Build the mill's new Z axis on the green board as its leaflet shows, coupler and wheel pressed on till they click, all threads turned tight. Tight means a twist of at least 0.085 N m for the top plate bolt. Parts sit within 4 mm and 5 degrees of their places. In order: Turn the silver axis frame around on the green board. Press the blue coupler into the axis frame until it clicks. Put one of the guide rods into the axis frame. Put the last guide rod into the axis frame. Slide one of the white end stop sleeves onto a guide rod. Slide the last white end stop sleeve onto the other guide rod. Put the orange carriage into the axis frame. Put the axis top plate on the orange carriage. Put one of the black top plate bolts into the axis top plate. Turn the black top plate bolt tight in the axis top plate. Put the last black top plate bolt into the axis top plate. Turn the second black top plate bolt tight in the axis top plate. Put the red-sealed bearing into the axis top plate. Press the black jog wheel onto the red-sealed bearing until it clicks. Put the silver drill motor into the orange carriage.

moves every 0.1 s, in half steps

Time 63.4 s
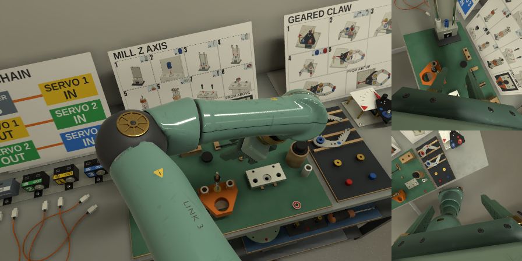C555 R625581322501600499600500503110e684541282 L512640333446581523540500592044e476575298

L609520506500542500500
L610524505500542500500
L610528505500542497500
L607532504500542497500e562550524
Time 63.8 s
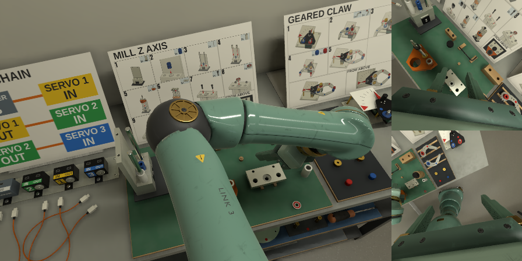C555 R626581322500600499600500503110e684541282 L535645334455581538565501576044e491580305

L606538506501542499500e561560519
L605544504501542499500
L596546501501538499500
L581550500501528499500
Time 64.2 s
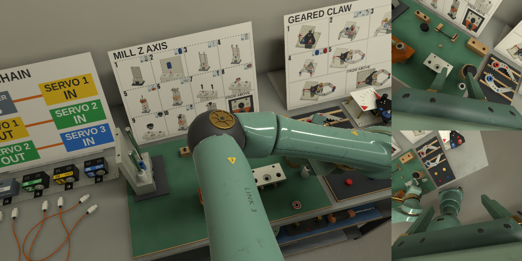C555 R626581323500600499600500503110e683542282 L557654335468581549584500554044e504592308

L558548499501518499500
L531540500
L510524502
L500510500
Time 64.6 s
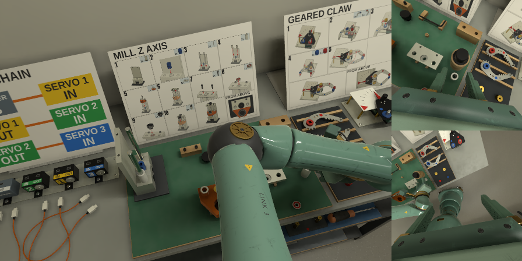C555 R626581323500600499600500503110e684542282 L565662335472581552588500547044e511599308

hold
hold
L500500500
L500504500
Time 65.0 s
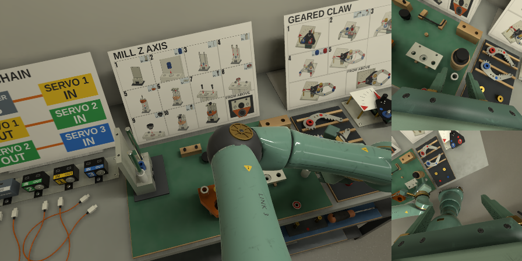C555 R625581322500600499600500503110e684542282 L565662335473581552588500547044e510600308

L499512501499500501500
L499526501
L499542501499502501500
L500548500
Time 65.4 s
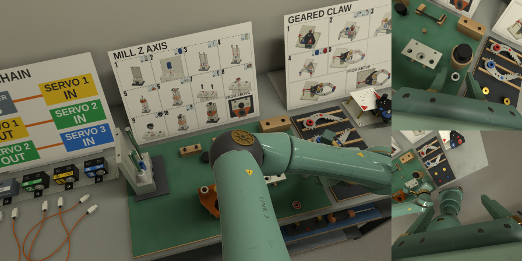C555 R626581322500600499600500503110e684542282 L565669336472581551589501546044e511603307

L499538499
L500528497
L499520499
L500514500
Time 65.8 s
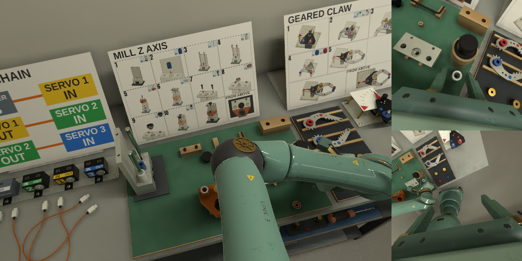C555 R626581322500600499600500503110e684542282 L565675335472581551589501546044e512608306

hold
hold
hold
L499498499500500500460
L499498499500500500460
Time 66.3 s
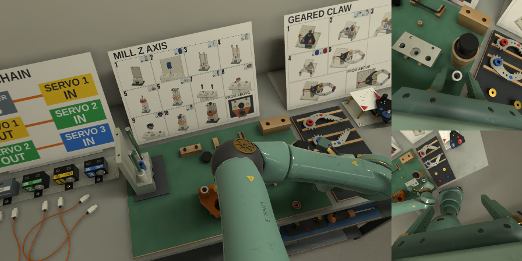C555 R625581322500600499600500503110e684542282 L565675336472581551589501546032e512608306

L500498500500500500468
hold
L501500499
hold
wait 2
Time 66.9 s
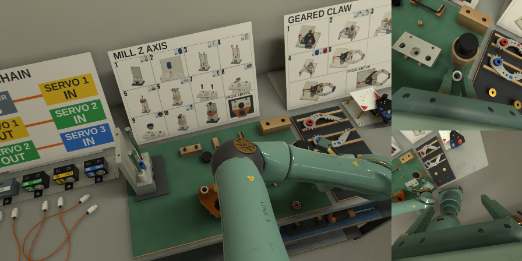C555 R625581322500600499600500503110e684542282 L565676336472581551589501546020e512608306

L499486499
L496472499
L480452491500496500500
L462440478500492500500
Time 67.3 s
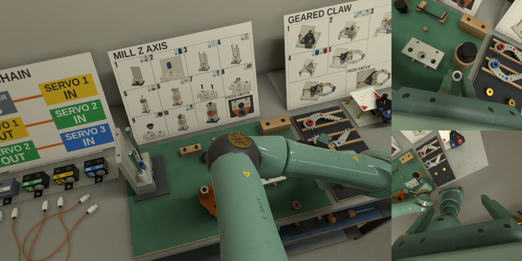C555 R626581323500600499600500503110e684542282 L562668334472581551588501547020e510605307

L440432467500484500500
L423430461500474500500
L414434460500468503500
L410436459499466504500
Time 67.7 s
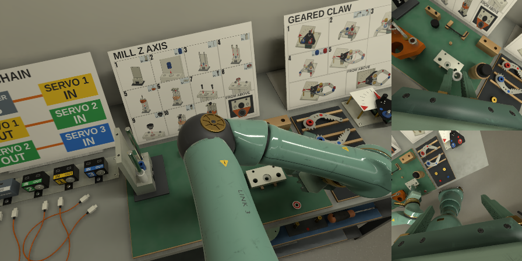C555 R625581322500600499600500503110e684542282 L547655327464581546578500562020e499591307

L407438462499466501500e444424485
L406440463499464501500e437430478
L403440469499464501500
L401440473499466501500
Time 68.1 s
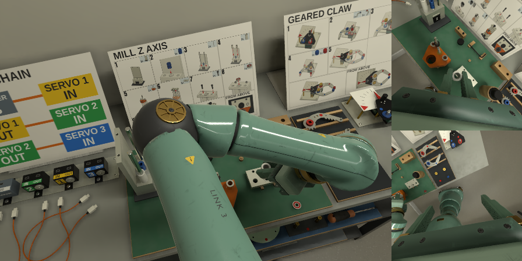C555 R625581322500600499600500503110e684542282 L527642320454581536561500579020e485576303

L401440479499466501500
L400442483500464503500
L398444490500464503500
L398446498499466501500e430472434
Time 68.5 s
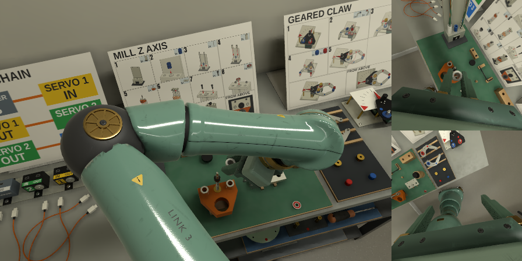C555 R625581322500600499600500503110e684542282 L506630317447581524541500591020e470565291

L399446508499466501500e437482435
L398446515499466501500
L401450521500466503500
L401452530501466501500
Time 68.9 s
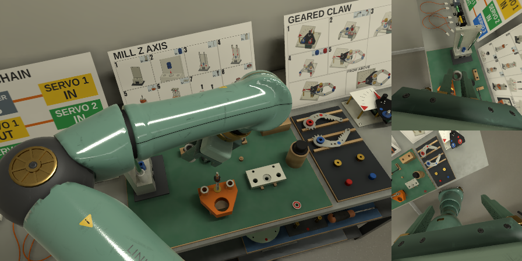C555 R625581322500600499600500503110e684542282 L486620321443581509518501598020e458562278

L403458535501466501500
L405462542501466501500
L404466551500466503500
L407472557500468503500
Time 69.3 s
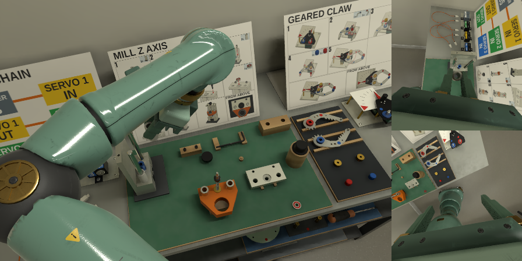C555 R625581322500600499600500503110e684542282 L468613329442581497496501600020e456561275

L411484558501472501500
L417498558501476501500
L436522549501484501500
L456540535
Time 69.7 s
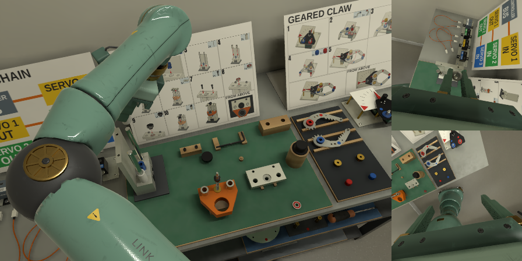C555 R625581322500600500600500503110e684542282 L452613341443581486478502598020e459565281

L476542518503498503500
L491534506
L499520499
hold
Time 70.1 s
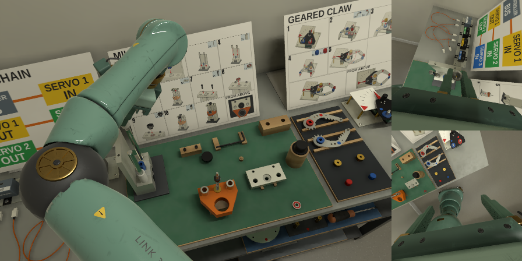C555 R625581322500600499600500503110e684542282 L449620343442581486477500597020e459570282

hold
hold
L500506500
L500512500
L500516500
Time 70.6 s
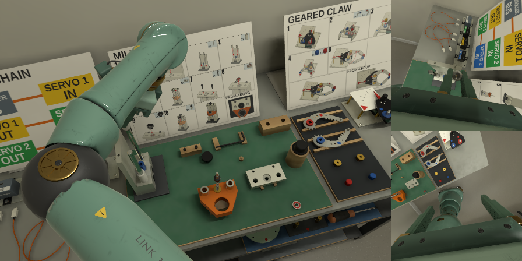C555 R625581322500600499600500503110e684542282 L449622343443581486477501597020e459570282

L500514500501502499500
L500514500
L500516500
L500522500
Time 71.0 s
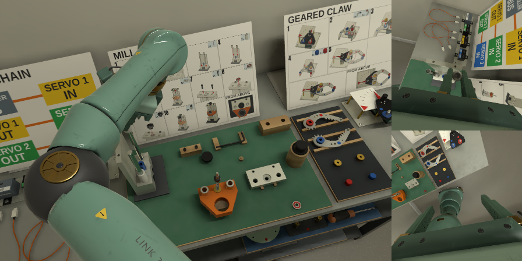C555 R625581322500600499600500503110e684542282 L449626343443581487478500598020e458572282

L501530499
L500544497
L500556497
L501566499
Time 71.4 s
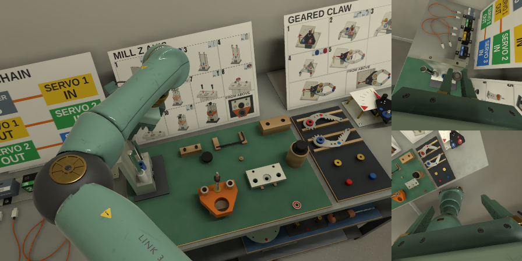C555 R625581322500600499600500503110e684542282 L449636343443581487478500598020e458576283

L501568499
L501570499
L500566500
L500562500
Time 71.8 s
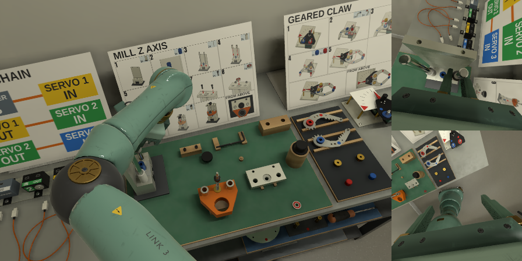C555 R625581322500600499600500503110e684542282 L449650343443581487478500598020e459583285

L501556499
L500542497
L501530499
L501520499
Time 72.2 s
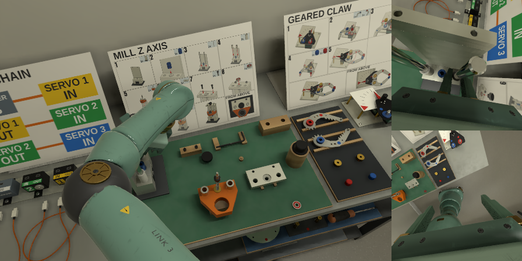C555 R625581322500600499600500503110e684542282 L449659343443581487478500598020e461588286

L501514499
L501508499
hold
hold
hold
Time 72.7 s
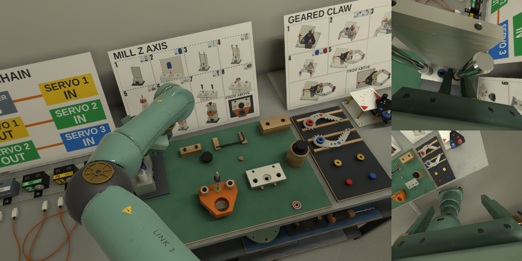C555 R625581322500600499600500503110e684542282 L449660343443581487478500598020e461589286

L500502500500498500510
L500502500500498500508
hold
L500500497
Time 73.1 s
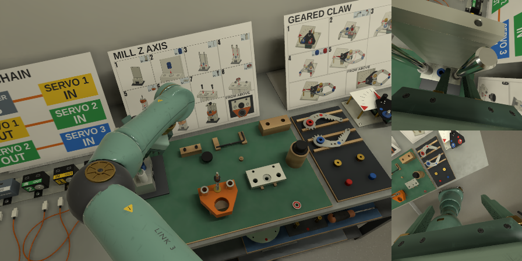C555 R625581323500600499600500503110e684542282 L449661343443581487478500597030e461589286

L504492499
L511482500
L523466506
L535448508
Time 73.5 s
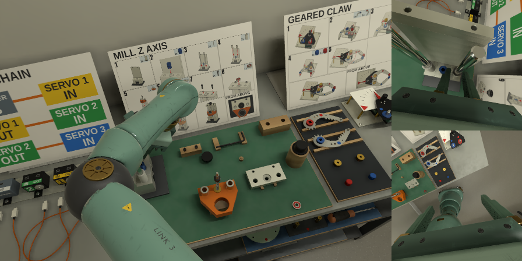C555 R625581323500600499600500503110e684542282 L452656344443581487478500597028e462588287

L548436506500506497500
L558436502500516497500
L562448492500532497540
L567466483499552496540
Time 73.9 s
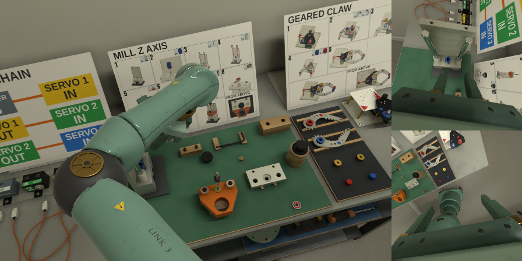C555 R626581323500600499600500503110e683542282 L465644344443582497495500600052e461581286

L567484471497564494540
L567496466499568493540
L568504461499568493534
L570512460497570494500
